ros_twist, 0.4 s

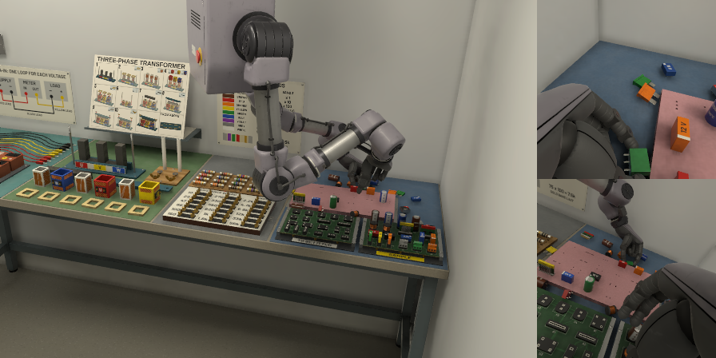R 369 -173 179, -23 13 -97, 60 80 -3, 45, tips 15 17 124, 23 77 126, 5 77 125, -11 40 66, -27 38 59. L 558 148 -4, -11 -62 -78, -99 1 13, 14, tips 14 -23 124, 22 -61 125, 5 -44 74, -11 -40 66, -27 -38 60. Base. Camera -361 -1407 844, 30 86 -42, 95 -32 3

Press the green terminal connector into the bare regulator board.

right_twist: {linear: {x: 0.000, y: 0.000, z: 0.000}, angular: {x: 0.00, y: 0.00, z: 0.00}}
right_gripper: {position: 0.045}
right_thumb: {thumb_x: 0.000, thumb_y: 0.000, thumb_z: 0.000}
right_index: {index_x: 0.000, index_y: 0.000, index_z: 0.000}
right_middle: {middle_x: 0.000, middle_y: 0.000, middle_z: 0.000}
right_ring: {ring_x: 0.000, ring_y: 0.000, ring_z: 0.000}
right_little: {little_x: 0.000, little_y: 0.000, little_z: 0.000}
left_twist: {linear: {x: 0.000, y: 0.000, z: 0.000}, angular: {x: 0.00, y: 0.00, z: 0.00}}
left_gripper: {position: 0.000}
left_thumb: {thumb_x: 0.000, thumb_y: -0.022, thumb_z: -0.003}
left_index: {index_x: -0.003, index_y: 0.014, index_z: -0.004}
left_middle: {middle_x: 0.000, middle_y: 0.000, middle_z: -0.005}
left_ring: {ring_x: 0.000, ring_y: 0.000, ring_z: -0.005}
left_little: {little_x: 0.000, little_y: 0.000, little_z: -0.006}
cmd_vel: {linear: {x: 0.000, y: 0.000}, angular: {z: 0.000}}
